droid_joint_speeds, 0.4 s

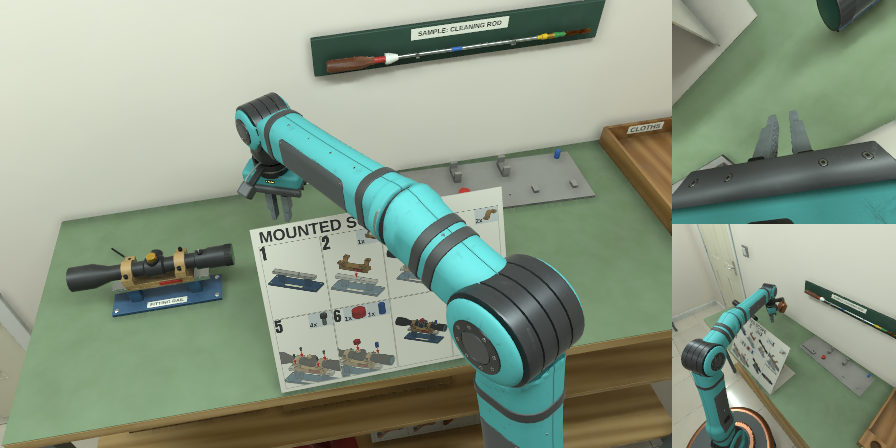R joints -28 9 88 0 82 51, 672 323 967, 0 1 -100, 39 92 1, 17. Base. Camera -147 281 1757, 70 -6 -72, -15 -99 -7

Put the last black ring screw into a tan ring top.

[0.39, -0.07, 0.16, 0.02, -0.08, 0.12, 0.85, 0.000, 0.000, 0.000]
